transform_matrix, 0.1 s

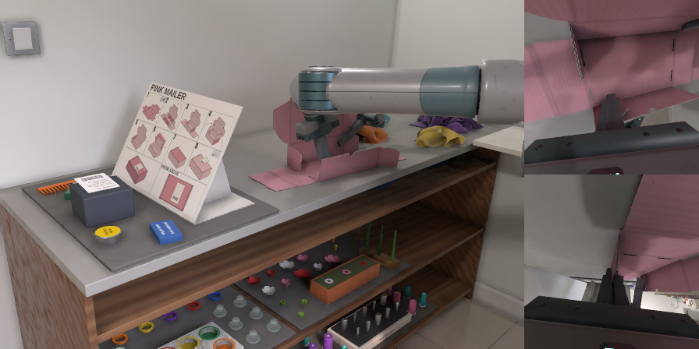R 737 -190 890, 22 81 -54, -96 29 5, 2. L 659 20 871, -14 -22 -96, -27 -93 25, 0. Base. Camera -78 1256 1381, 58 -73 -35, -78 -63 2
right matrix: -0.194 -0.956 0.218 0.737 -0.509 0.288 0.811 -0.190 -0.839 0.047 -0.542 0.890; gripper: 0.002
left matrix: 0.951 -0.274 -0.143 0.659 -0.301 -0.928 -0.221 0.020 -0.072 0.254 -0.965 0.871; gripper: 0.000
base: 0.000 0.000 0.000

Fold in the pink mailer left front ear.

right matrix: -0.196 -0.955 0.223 0.737 -0.510 0.294 0.808 -0.190 -0.837 0.045 -0.545 0.887; gripper: 0.000
left matrix: 0.953 -0.283 -0.110 0.661 -0.301 -0.925 -0.231 0.020 -0.036 0.253 -0.967 0.882
